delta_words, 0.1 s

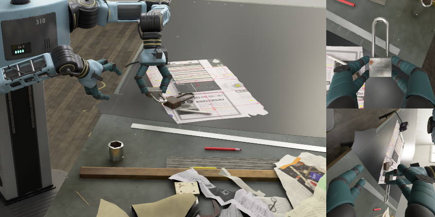R -161 750 1591, 51 61 61, 43 -79 43, 72, tips 19 -44 131, 19 44 131, -19 44 131, -19 -44 131. L -15 785 1623, 4 91 -41, -96 -7 -26, 43, tips 19 29 130, 19 -30 131, -19 -30 131, -19 30 131. Camera 889, 1 47 88, 100 -2 0

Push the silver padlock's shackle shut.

R right 15 away 26 tipaway 8 ccw 2 tipright 8 open 1t500500500i500501500m500501500r500499500 L left 11 up 3 away 49 tipnear 2 cw 19 tipright 1 close 15t500474491i500539482m500539482r500461483
